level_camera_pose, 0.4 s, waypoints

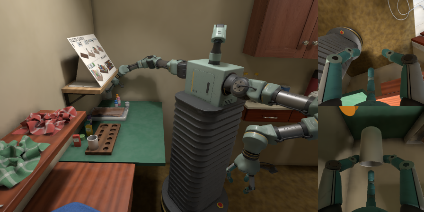R -458 559 1524, -66 75 2, -40 -34 -85, 50, tips 0 -37 147, 32 20 147, -21 12 144. L 374 606 539, 0 100 0, 8 0 -100, 60, tips 0 38 146, 33 -19 146, -33 -19 146. Base. Camera 1511, 2 43 90, 100 -4 0
R386640631434575502460466415050t500500500i500500500m500500500 L593652385500600500508500400060t500500500i500500500m500500500 B500500500

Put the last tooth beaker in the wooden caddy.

R401630626434575501461466414035t500510498i490487496m501500500
